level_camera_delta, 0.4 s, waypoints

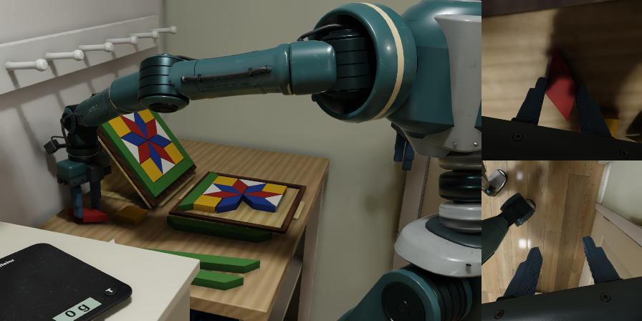R 427 458 1286, -1 100 0, -7 0 100, 52. L -321 535 1104, 0 100 0, 58 0 81, 37. Base. Camera 567, 1 35 94, 100 -4 0

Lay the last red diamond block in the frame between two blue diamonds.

R500500500 L535472484500515500497 B500500500
